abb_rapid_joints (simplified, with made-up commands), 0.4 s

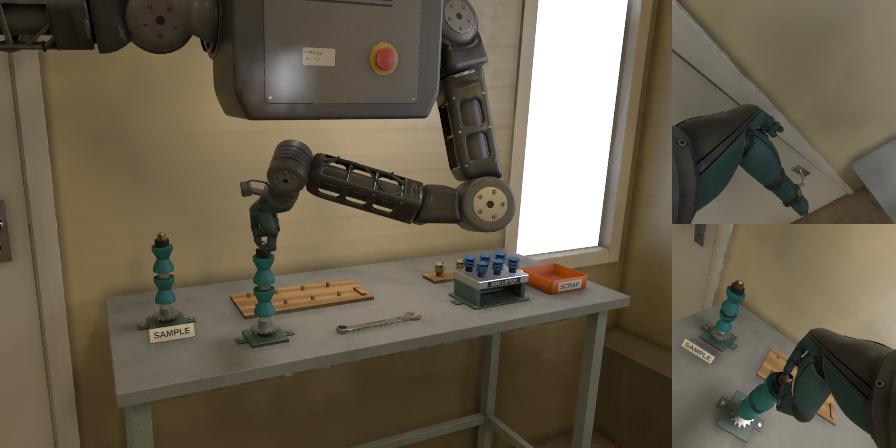R joints -19 13 -70 125 -51 -86 61, 201 47 191, 9 0 -100, 100 2 9, 6, tips 13 32 107, 18 61 108, 7 45 63, -10 44 55. L joints 20 84 13 115 83 -89 24, 456 445 599, 0 0 -100, -100 0 0, 96, tips 15 12 123, 21 -106 124, 4 -106 125, -13 -107 122. Torso joints 565. Base. Camera -863 361 509, 89 -40 -23, -41 -91 1
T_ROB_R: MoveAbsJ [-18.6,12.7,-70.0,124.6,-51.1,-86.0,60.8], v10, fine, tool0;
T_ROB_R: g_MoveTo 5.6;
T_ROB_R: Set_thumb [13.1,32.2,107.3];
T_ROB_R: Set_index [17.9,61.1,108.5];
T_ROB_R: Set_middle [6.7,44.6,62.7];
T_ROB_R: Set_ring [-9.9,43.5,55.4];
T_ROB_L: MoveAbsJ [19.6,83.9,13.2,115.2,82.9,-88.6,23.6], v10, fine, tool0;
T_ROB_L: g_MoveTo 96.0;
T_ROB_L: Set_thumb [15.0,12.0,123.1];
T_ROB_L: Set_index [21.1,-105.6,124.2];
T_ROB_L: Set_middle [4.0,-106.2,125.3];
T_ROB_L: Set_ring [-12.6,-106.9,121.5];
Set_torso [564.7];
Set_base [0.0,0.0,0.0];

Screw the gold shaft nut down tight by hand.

T_ROB_R: MoveAbsJ [-18.0,13.5,-70.2,128.1,-49.4,-86.7,56.4], v50, fine, tool0;
T_ROB_R: g_MoveTo 22.9;
T_ROB_R: Set_thumb [13.4,16.3,107.4];
T_ROB_R: Set_index [17.2,79.2,107.5];
T_ROB_R: Set_middle [6.7,43.6,67.7];
T_ROB_R: Set_ring [-9.9,41.5,59.4];
T_ROB_L: MoveAbsJ [19.6,83.9,13.2,115.1,82.9,-88.6,23.6], v10, fine, tool0;
